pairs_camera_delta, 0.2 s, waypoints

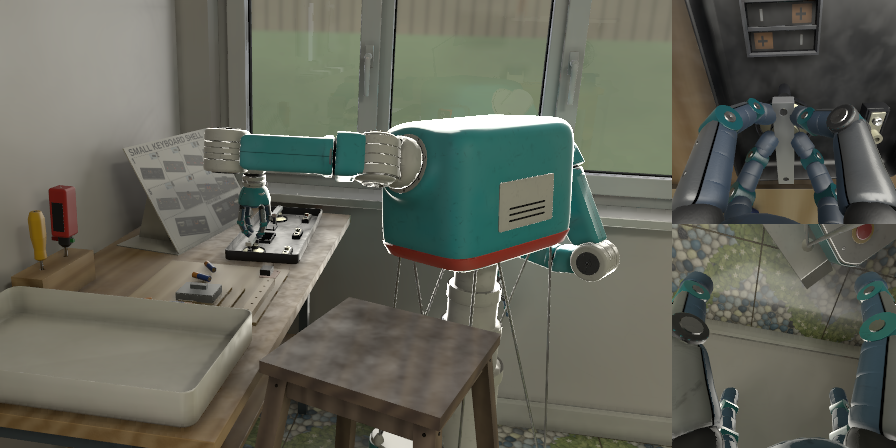R 424 232 1839, -3 97 25, -73 -20 66, 126, tips 0 -73 123, 72 0 123, 0 72 123, -72 0 123. L -212 22 1691, -2 96 28, 80 -15 57, 18, tips 0 15 122, 17 0 123, 0 -16 123, -18 0 123. Base. Camera 1291, 3 -96 -29

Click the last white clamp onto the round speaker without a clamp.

R: position x=+0 y=+0 z=+0 | L: position x=+1 y=+8 z=+2 grip=-15 thumb thumb_x=+0 thumb_y=-25 thumb_z=-18 index index_x=-34 index_y=+1 index_z=-25 middle middle_x=-1 middle_y=+34 middle_z=-29 ring ring_x=+35 ring_y=+1 ring_z=-27 | base forward=+0 left=+0 turn_left=+0.0
